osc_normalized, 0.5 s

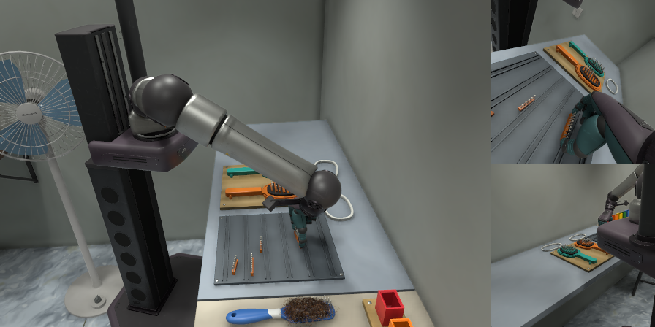R 507 -158 25, 0 0 -100, -40 92 0, 34, tips 15 13 124, 15 80 125, 6 43 72, -10 40 64, -21 39 58. Base. Camera 604 -876 647, -26 83 -49, 96 27 -6

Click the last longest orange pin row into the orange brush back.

[-0.093, 0.380, 0.280, -0.096, 0.107, -0.073, 0.36, 0.000, 0.000, 0.000, 0.000, 0.000, 0.000, 0.000, 0.000, 0.000, 0.000, 0.000, 0.000, 0.000, 0.000, 0.000, 0.000, 0.000, 0.000]
